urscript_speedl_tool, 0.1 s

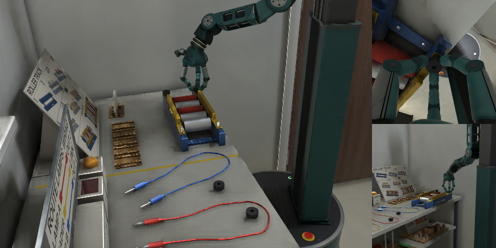R 15 530 1326, 0 100 -1, 95 0 31, 24, tips 0 -20 152, 18 10 151, -18 10 152. Base. Camera 603, -2 46 89, 100 5 0

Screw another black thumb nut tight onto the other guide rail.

speedl(in_tool([0.000, 0.000, -0.004, 0.03, -0.01, 0.78]), a=5)
rq_move(239)
set_thumb([0.000, -0.045, 0.024])
set_index([0.047, 0.029, 0.028])
set_middle([-0.050, 0.030, 0.030])
set_base([0.000, 0.000, 0.00])
